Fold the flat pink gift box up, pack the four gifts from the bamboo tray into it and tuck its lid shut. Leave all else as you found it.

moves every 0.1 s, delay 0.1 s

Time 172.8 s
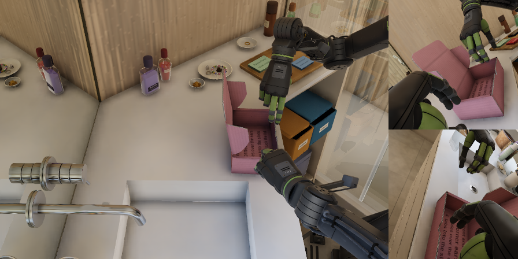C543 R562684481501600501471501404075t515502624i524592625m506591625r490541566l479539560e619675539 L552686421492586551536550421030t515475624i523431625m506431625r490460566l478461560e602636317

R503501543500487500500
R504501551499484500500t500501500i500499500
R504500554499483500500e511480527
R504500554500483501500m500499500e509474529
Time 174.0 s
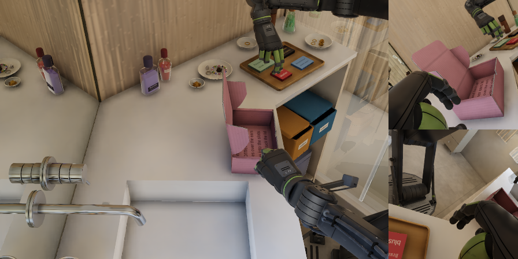C543 R566690549500600499543499410072t515503624i524590625m506590625r490541566l479539560e625643566 L552686421492586551536550421030t515475624i523431625m506431625r490460566l478461560e602636317

R504510553501483501500e483479500
R503510551501483501500e480483495
R503508543501486500500e477486492
R502506533501489500500e478491491
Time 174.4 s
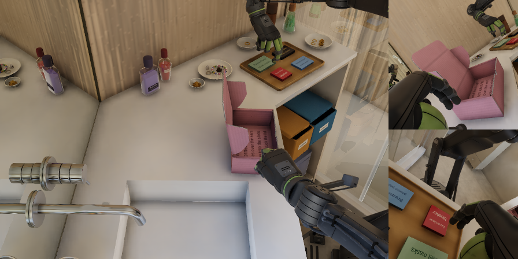C543 R568694571500600499563499422071t515504624i524589625m506590625r490541566l479539560e617636565 L552686421492586551536550421030t515475624i523431625m506431625r490460566l478461560e602635317

R501503518501493500500
hold
hold
R501499499
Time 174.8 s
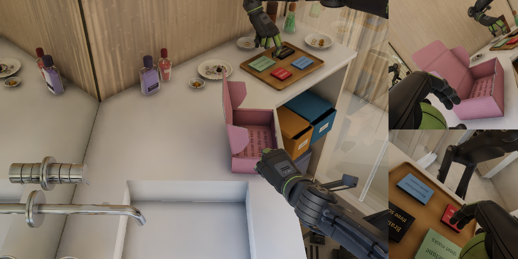C543 R568695576500600500567500426071t515504624i524589625m506590625r490541566l479539560e614635563 L552686421492586551536550421030t515475624i523431625m506431625r490460566l478461560e602636317

R501501499i500499500
R500513497t500505500i500496500m500497500l500500499
R500525496t500501500i500499500m500500501l500501500
R501528497t500505500i500497500m500497500l500500499
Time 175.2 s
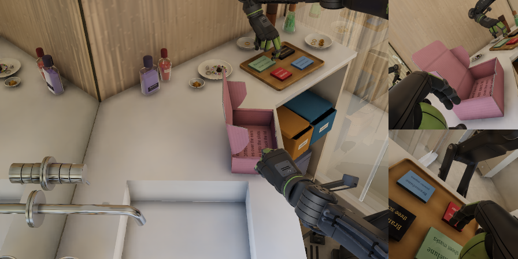C543 R568701576500600500567500426066t515506624i524587625m506588625r490541566l479539559e612637562 L552686421492586551536550421030t515475624i523431625m506431625r490460566l478461560e602636317

R500524498t500499500i500501500m500499500l500500501
R501513499m500499500
hold
Rm500501500
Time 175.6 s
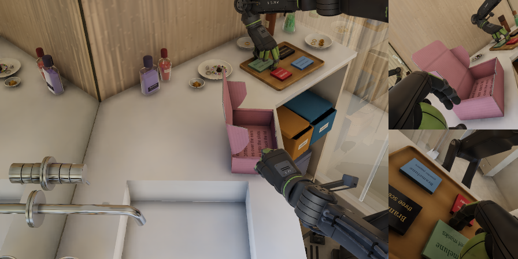C543 R567708575500600500567500426066t516506624i524587625m506587625r490541566l478539560e611640559 L552686421492586551536550421030t515475624i523431625m506431625r490460566l478461560e602636317

Rt499506500i500494500m500495500
Rt499511500
hold
Rt500504500i500495500m500495500
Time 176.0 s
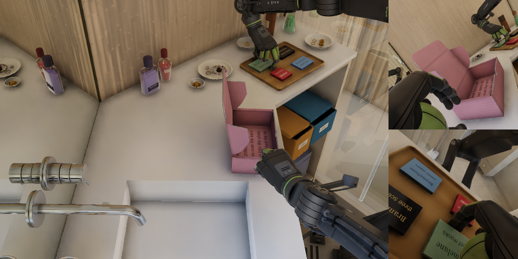C543 R567708575500600500567500426058t515510625i524583625m506583625r490541566l478539560e610640559 L552686421492586551536550421030t515475624i523431625m506431625r490460566l478461560e602636317

Rt500501500i500498500m500499500l501500499
Rt501505500i500496500m500497500r500500499
Rt501511499i499495500m500495499r500500497l501500497
Rt501514499i499494500
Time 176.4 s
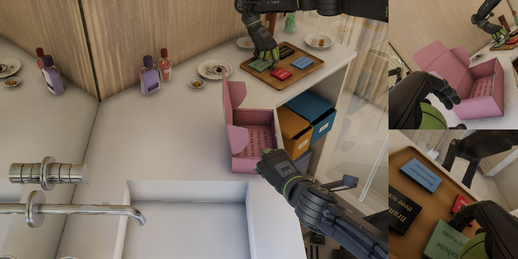C543 R567708575500600500567500426057t515510625i524582625m506582625r490541565l479539559e611640559 L552686421492586551536550421030t515475624i523431625m506431625r490460566l478461560e602636317

Rt501514499i499493500m500494500r500500497l501500497
Rt501514499i499492500m500493500r500500497l501500497
Rm500493499
Rr500500497l500500498
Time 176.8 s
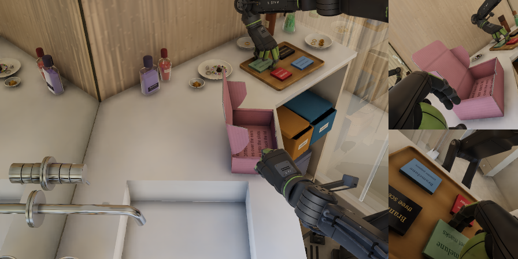C543 R567708575500600500567500426055t515511625i524581626m506582625r490540561l479539555e610640559 L552686421492586551536550421030t515475624i523431625m506431625r490460566l478461560e602636317

Rr500501497l500500498
R501499500
R501490500r500501497l500501498
R501478500
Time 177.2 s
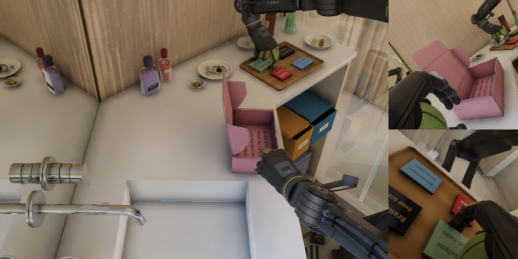C543 R567706575500600500567500426055t515511625i523581626m506581625r490541558l479539553e611639560 L552686421492586551536550421030t515475624i523431625m506431625r490460566l478461560e602636317

R501469497500501501500
R500467492500502501500i500493499r499501499l500501499
R500473477500505500500
R498481460500509500500
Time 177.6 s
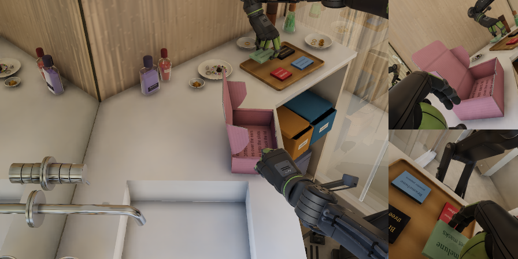C543 R567694571500600500564500423055t515511625i524581625m506581625r490542556l478541551e617635565 L552686421492586551536550421030t515475624i523431625m506431625r490460566l478461560e602636317

R498486451500512500500
R498489448499513500500
R498491447499513500500
R498491447499513500500
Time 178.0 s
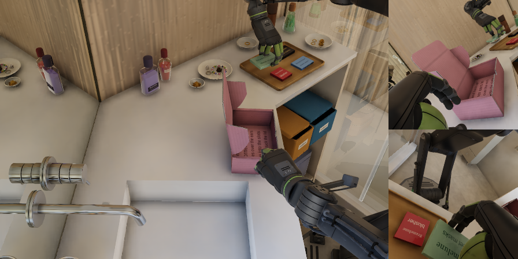C543 R566689549500600501549501413055t515511625i524581625m506581625r490542556l478541551e624635568 L552686421492586551536550421030t515475624i523431625m506431625r490460566l478461560e602636317

R497492447499514500500
R497494447499514500500
R498495446499513500500
R497496446499513500500
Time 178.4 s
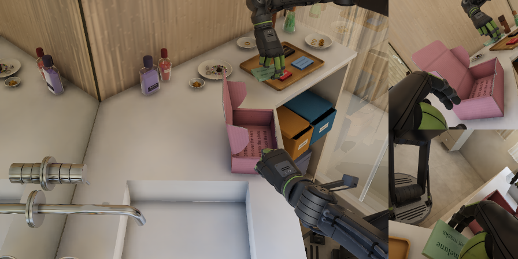C543 R565687526500600501531501405055t515511625i524581625m506581625r490542556l478541551e625636568 L552686421492586551536550421030t515475624i523431625m506431625r490460566l478461560e602636317

R497498447499513500500e492502496
R497499446499513501500
R497500447499513501500
R498501446499513500500
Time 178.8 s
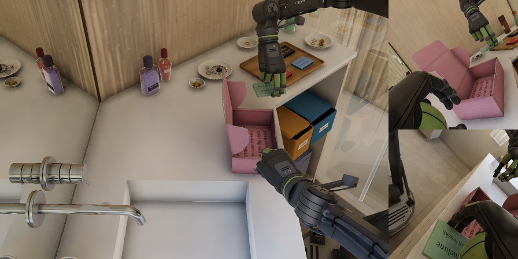C543 R563686502500600500512500401055t515511625i524581625m506581625r490542556l478541551e620638565 L552686421492586551536550421030t515475624i523431625m506431625r490460566l478461560e602636317

R498501448500513500500
R496502449500512501500
R492502452499510501500
R489503457499508500500
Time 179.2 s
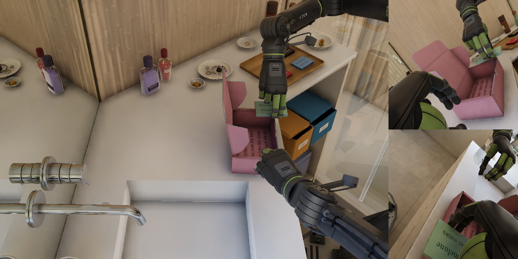C543 R561688480500600500494500400055t515511625i524581625m506581625r490542556l478541551e610642559 L552686421492586551536550421030t515475624i523431625m506431625r490460566l478461560e602636317

R484504464500505500500
R480504469500503500500
R480504475
R483503481
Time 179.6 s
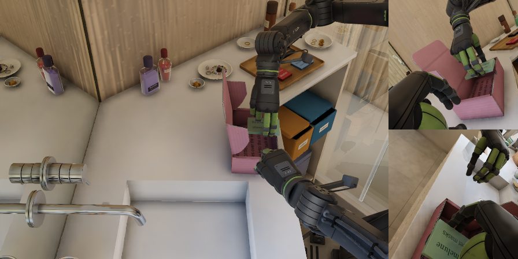C543 R553690465501600500489501401055t515511625i524581625m506581625r490542556l478541551e599645548 L552686421492586551536550421030t515475624i523431625m506431625r490460566l478461560e602635317

R491501490
hold
R502499501
hold
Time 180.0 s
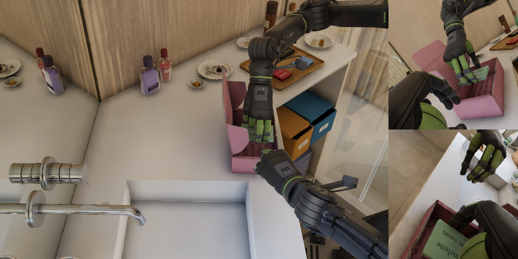C543 R550690463500600500489500401055t515511625i524581625m506581625r490542556l478541551e597645545 L552686421492586551536550421030t515475624i523431625m506431625r490460566l478461560e602635317

R501501501
R501512501
R502525501t500513499r500501499l500501499
R502531501
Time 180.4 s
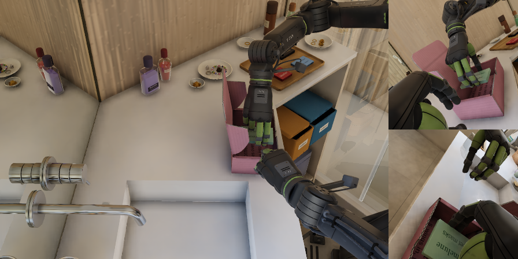C543 R550696463501600500489500401055t515511625i524581625m506581625r490542556l478541551e597648545 L552686421492586551536550421030t515475624i523431625m506431625r490460566l478461560e602635317

R502532501
R502526500
R502517501t500509499i500495499m500496499
R501508501500500501500t500503500i500498500m500499500
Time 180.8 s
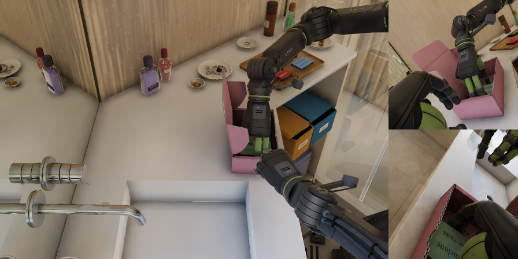C543 R550708463501600500489500401055t515511625i524581625m506581625r490543555l478542550e599653543 L552686421492586551536550421030t515475624i523431625m506431625r490460566l478461560e602635317

Rt500499500i500501500m500501500
Rt500497500i500504500m500504500
Rt500496500i500505500m500505500
Rt500495500i500507500m500507500r500498504l501498504
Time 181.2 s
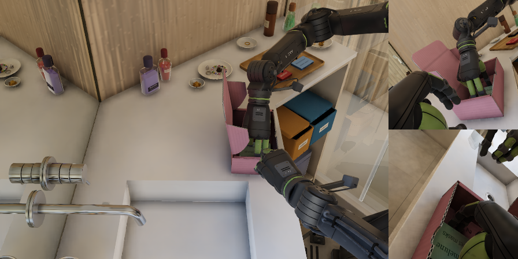C543 R550708463500600500489500401061t514508624i524584625m507584625r490543555l478542550e599653543 L552686421492586551536550421030t515475624i523431625m506431625r490460566l478461560e602636317

Rt501495500m500506500r500499503l500499503
Rt501497500i500502500m500506500r500498507l501498506
Rt501500500r500499504l500499503
Rt500501500m500503501l501498503
